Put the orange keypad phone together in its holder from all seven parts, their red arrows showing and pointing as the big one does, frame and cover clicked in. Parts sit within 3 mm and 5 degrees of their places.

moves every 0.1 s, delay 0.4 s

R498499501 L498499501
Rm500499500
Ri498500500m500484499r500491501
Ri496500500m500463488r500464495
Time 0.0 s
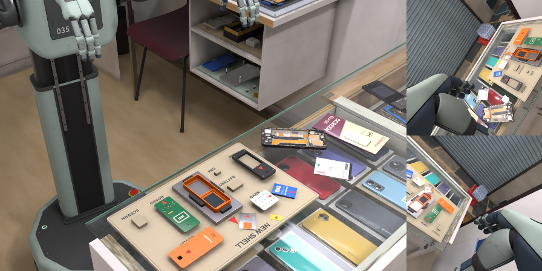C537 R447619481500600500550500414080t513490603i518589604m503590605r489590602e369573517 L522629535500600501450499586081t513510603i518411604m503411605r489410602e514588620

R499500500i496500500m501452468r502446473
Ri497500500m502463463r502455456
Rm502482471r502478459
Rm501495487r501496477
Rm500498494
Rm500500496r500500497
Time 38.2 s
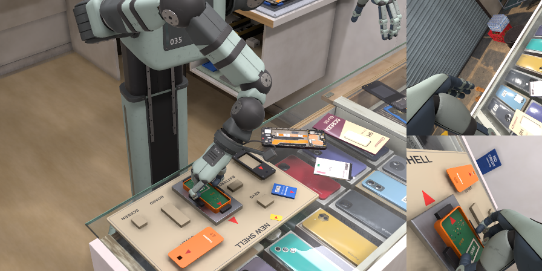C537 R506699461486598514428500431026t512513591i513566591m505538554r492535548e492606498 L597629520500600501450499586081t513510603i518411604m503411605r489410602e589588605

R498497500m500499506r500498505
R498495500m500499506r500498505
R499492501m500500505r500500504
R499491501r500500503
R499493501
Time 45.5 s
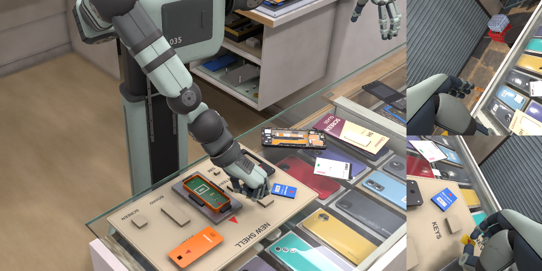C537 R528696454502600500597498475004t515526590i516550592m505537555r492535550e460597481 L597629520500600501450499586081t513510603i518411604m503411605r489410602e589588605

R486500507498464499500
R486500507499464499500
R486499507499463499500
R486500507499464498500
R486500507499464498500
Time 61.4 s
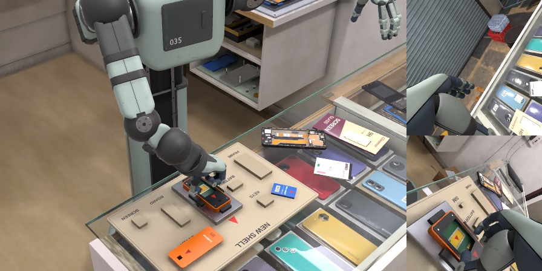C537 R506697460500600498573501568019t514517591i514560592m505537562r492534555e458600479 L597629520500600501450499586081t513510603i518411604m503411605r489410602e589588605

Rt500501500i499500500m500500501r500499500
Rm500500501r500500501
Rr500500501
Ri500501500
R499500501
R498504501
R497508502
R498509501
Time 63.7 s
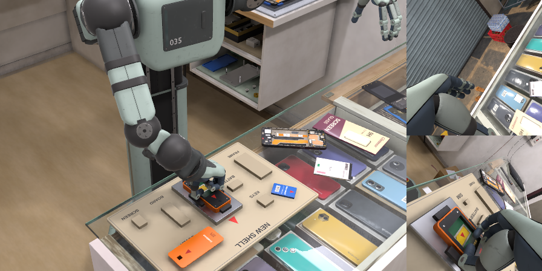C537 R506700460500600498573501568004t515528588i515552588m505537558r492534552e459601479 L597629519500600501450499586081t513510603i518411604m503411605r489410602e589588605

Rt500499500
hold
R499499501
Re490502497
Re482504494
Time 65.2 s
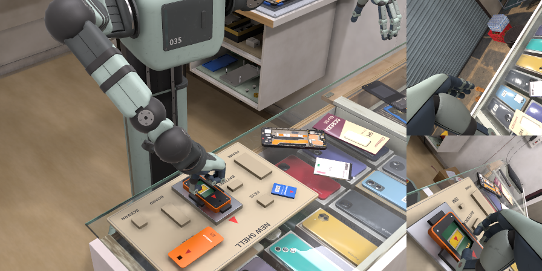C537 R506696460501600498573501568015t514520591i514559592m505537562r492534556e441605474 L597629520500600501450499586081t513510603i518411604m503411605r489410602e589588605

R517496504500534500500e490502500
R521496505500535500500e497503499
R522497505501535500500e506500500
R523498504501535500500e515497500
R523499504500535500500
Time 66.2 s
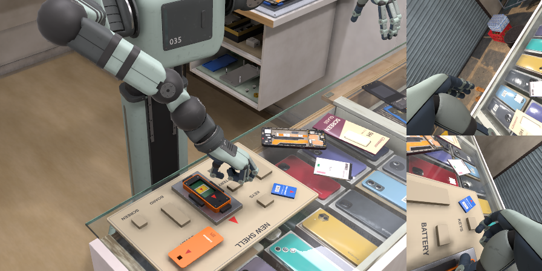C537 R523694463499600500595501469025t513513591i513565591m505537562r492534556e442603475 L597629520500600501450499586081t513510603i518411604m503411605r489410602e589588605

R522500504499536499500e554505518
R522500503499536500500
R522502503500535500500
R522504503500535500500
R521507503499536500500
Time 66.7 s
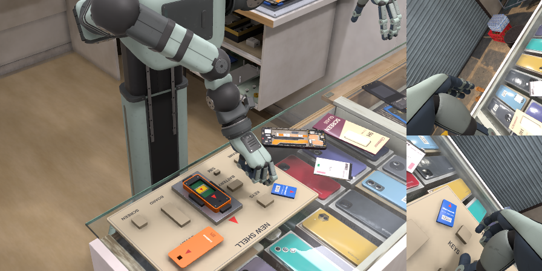C537 R536694465500600500558500419025t513513591i513565591m505537562r492534556e468602482 L597629520500600501450499586081t513510603i518411604m503411605r489410602e589588605

R517509502499536500500
R512512502499532499500e538537528
R507513501499527499500e529540523
R502511501500519499500e519534515
R499505500
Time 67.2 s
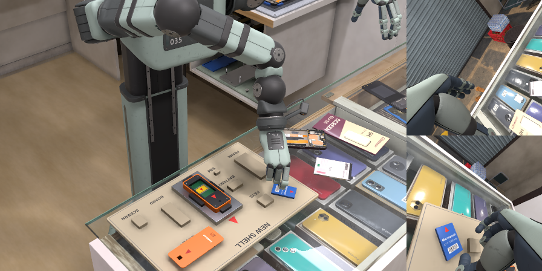C537 R547697467500600500498500400025t513513591i513565591m505537562r492534556e495612497 L597629520500600501450499586081t513510603i518411604m503411605r489410602e589588605

hold
R498499500499500500500
hold
hold
hold
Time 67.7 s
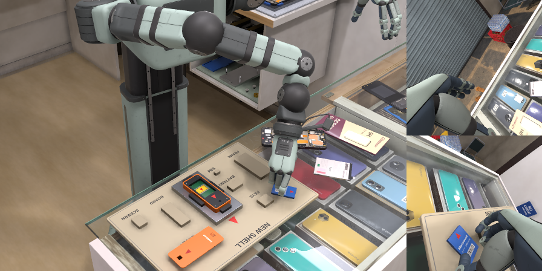C537 R550701467501600500470500405025t513513591i513565591m505537562r492534556e503624503 L597629520500600501450499586081t513510603i518411604m503411605r489410602e589588605

R498500500
hold
hold
hold
hold
hold
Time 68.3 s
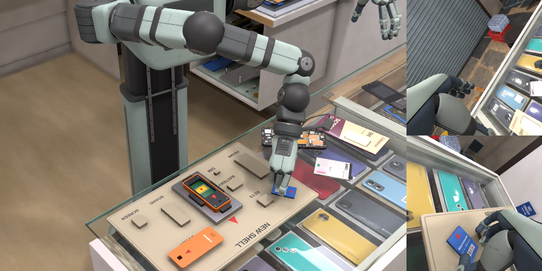C537 R550701467501600499470500405025t513513591i513565591m505537562r492534556e503625503 L597629520500600501450499586081t513510603i518411604m503411605r489410602e589588605

hold
R497499500
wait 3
R499504501500500497500
R499509501499501495500
R498509501499501496500e499500499
R498506501
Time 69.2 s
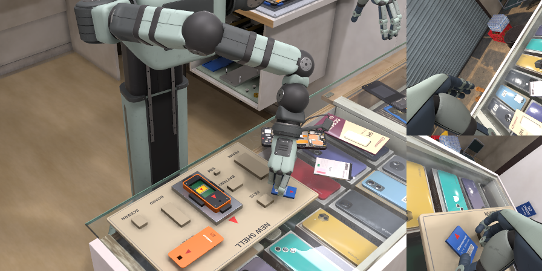C537 R549701467501600499470500405025t513513591i513565591m505537562r492534556e503624503 L597629520500600501450499586081t513510603i518411604m503411605r489410602e589588605

R498502501
hold
R498500501e501498503
Rt500501500i500498500
Rt501505500i501495500
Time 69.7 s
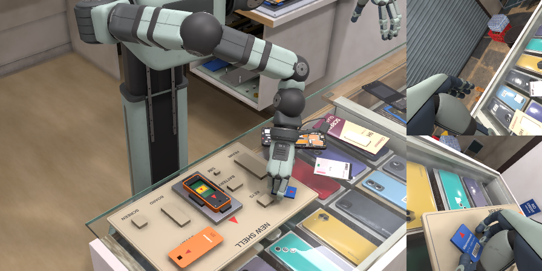C537 R550705467505600498469500405025t513513591i513565591m505537562r492534556e502625502 L597629520500600501450499586081t513510603i518411604m503411605r489410602e589588605

hold
Ri501495500
Ri500495500
Rt500499500i500497500
Ri500498499r500500499
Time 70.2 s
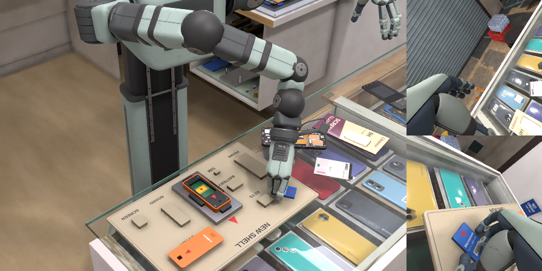C537 R550705467505600498469500405022t513515591i514563592m505537562r492534556e502624502 L597629520500600501450499586081t513510603i518411604m503411605r489410602e589588605

Rt500502499i501497498m500500497r500500497
hold
R498498500t500505499i501496499
R498495500m500500497r500500498
R498491500r500500498e501492504
R498489501i500495499m500500497r500500498e501490505
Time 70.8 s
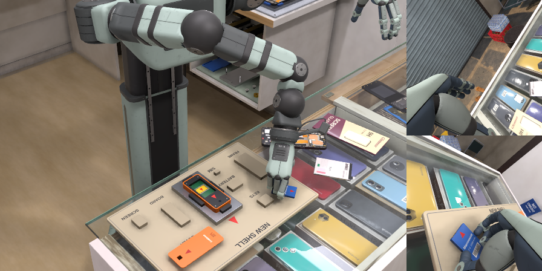C537 R550705467506600498469500405018t514517591i514559591m505537560r492534553e502624502 L597629520500600501450499586081t513510603i518411604m503411605r489410602e589588605

R498492501m500500497r500500498e501494504
hold
hold
R499499500m500501499r500501498
hold
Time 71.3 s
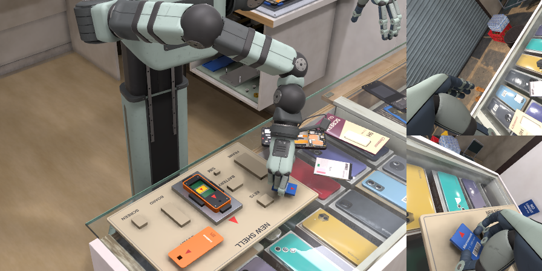C537 R550702467506600498469500405018t514518591i514559592m505537556r492534551e502620503 L597629520500600501450499586081t513510603i518411604m503411605r489410602e589588605

R497498501
R492491500501503500500
R485483499502508500500
R473483498502511500500e491479496
R461488498502512501500e485473493
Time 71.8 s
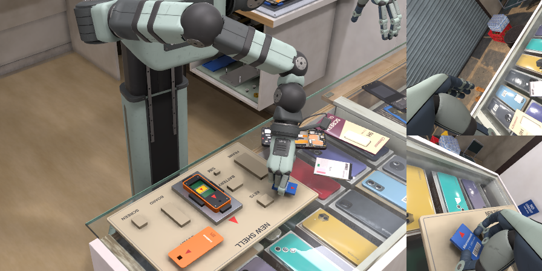C537 R550701467505600498469500405018t514518591i514559592m505538554r492535548e502620503 L597629520500600501450499586081t513510603i518411604m503411605r489410602e589588605

R450493496503513501500e480471489
R444496496503513501500e475472487
R441499496503513500500e472476484
R443500497503513500500e473480486
R450500497503514500500e476486487
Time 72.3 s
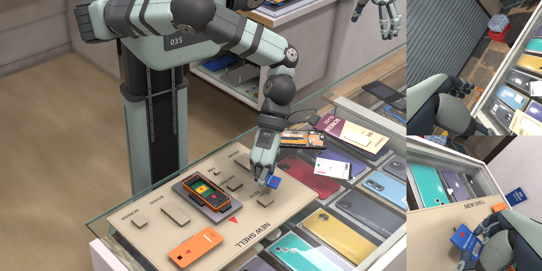C537 R535695466505600501452503412018t514518591i514559592m505538554r492535548e495608499 L597629520500600501450499586081t513510603i518411604m503411605r489410602e589588605

R460501498503513501500
R473502499503511500500
R483503499502508500500
R491502500501505500500
hold
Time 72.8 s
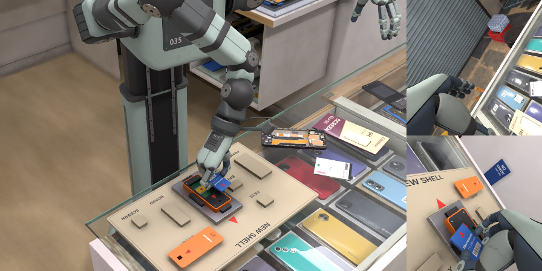C537 R508695464506600505433507426018t514518591i514559592m505538554r492535548e481598492 L597629520500600501450499586081t513510603i518411604m503411605r489410602e589588605

hold
hold
R499501500500500501500
R498503500
R498504500
hold
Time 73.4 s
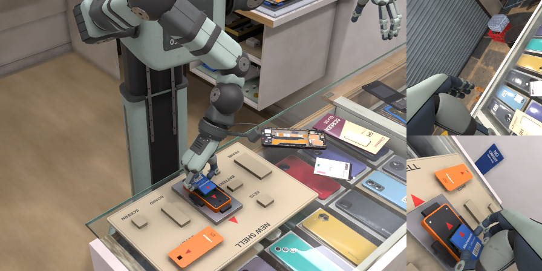C537 R504696464506600506427509432018t514518591i514559592m505538554r492535548e479599490 L597629520500600501450499586081t513510603i518411604m503411605r489410602e589588605

R498501500
R498501500499500500500
R499501500496500503500e512502508
R500501501493500505500e522501517
R500501501492500502500
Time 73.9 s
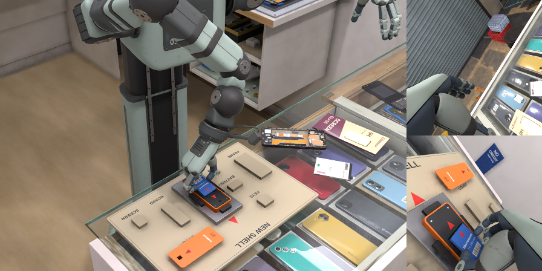C537 R504698464505600507427508432018t514518591i514559592m505538554r492535548e479600490 L597629520500600501450499586081t513510603i518411604m503411605r489410602e589588605

R500501501494500498500
R498502501494500495500
R497502501493500494500t500502499i501496499r500501500
R498501501495500495500t500501500i500499500r500501500
Rt500499500i500501500r500499500
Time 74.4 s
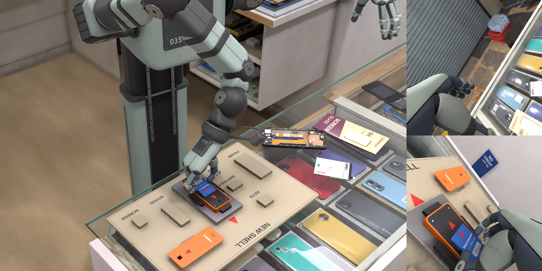C537 R504699464501600497427499432018t514518591i514559592m505538554r492535548e485600494 L597629520500600501450499586081t513510603i518411604m503411605r489410602e589588605

Rr500499500
Rt500498500
Rt500497500i500504500m500499503r500500502
Rt500498500m500500505r500499505
Ri500503499m500499506
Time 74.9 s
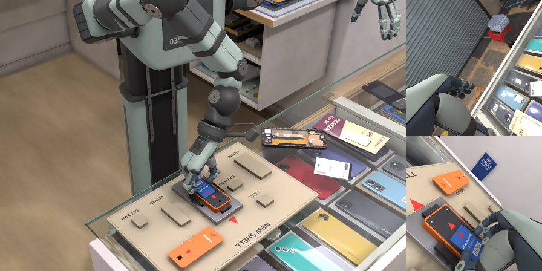C537 R504699464508599490427499432018t514517591i514560592m505538554r492535548e484600494 L597629520500600501450499586081t513510603i518411604m503411605r489410602e589588605

Rm500500505r500499505
R498498500r500500503
R498496500m500500502
R499492500
R499490501
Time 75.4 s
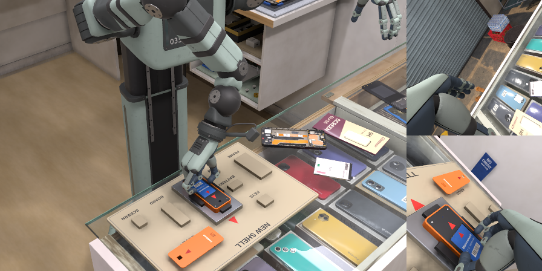C537 R504699464508599490427499432023t514515591i514563592m505537559r492534553e484599494 L597629520500600501450499586081t513510603i518411604m503411605r489410602e589588605

hold
hold
hold
hold
R498499500
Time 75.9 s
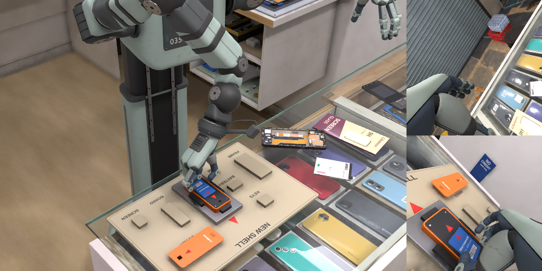C537 R504696464508599490427499432023t514515591i514564591m505537562r492534555e483597495 L597629520500600501450499586081t513510603i518411604m503411605r489410602e589588605

R498497498500495500500t499497499i499503500
R498495494501485501500t499494501i499507501
R497494487502476501500t499492502i499508503
R497494479502470501500
R496495471501467502500
R496497465501466502500t500499501
R495499462501466502500
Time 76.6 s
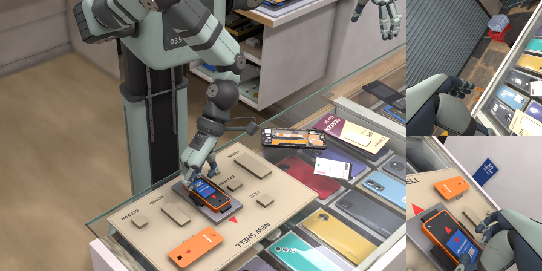C537 R504695462508599492437499423029t513511591i513568592m505537562r492534555e479594494 L597629520500600501450499586081t513510603i518411604m503411605r489410602e589588605

R495499461501466502500
R496500461500466502500
R496501462500466502500
R496504465499466502500
R497507471499465502500
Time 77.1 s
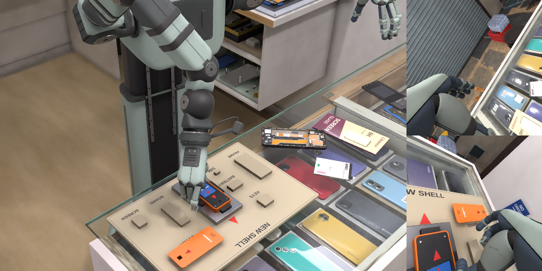C537 R502694445507600499491500400035t513506593i513572594m505537562r492534555e462591486 L597629520500600501450499586081t513510603i518411604m503411605r489410602e589588605

R498511479499468502500
R498514487499473501500
R499511493499482500500
R499505498499492500500
hold
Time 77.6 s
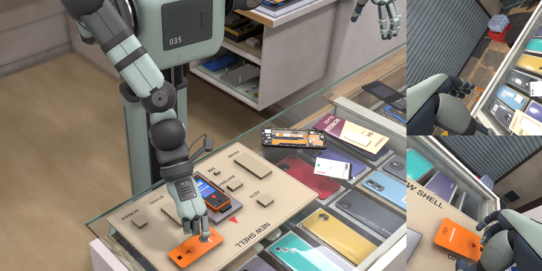C537 R500696426501600501550501413035t513506593i513572594m505537562r492534555e447598478 L597629520500600501450499586081t513510603i518411604m503411605r489410602e589588605

hold
hold
hold
hold
R500500501
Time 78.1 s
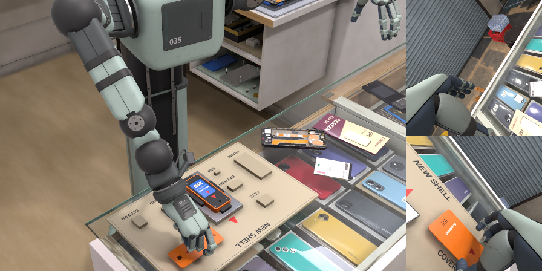C537 R500700423500600500567500426035t513506593i513572594m505537562r492534555e446601476 L597629520500600501450499586081t513510603i518411604m503411605r489410602e589588605

R501500501
hold
hold
hold
R499504502499499501500
R498508503498499501500
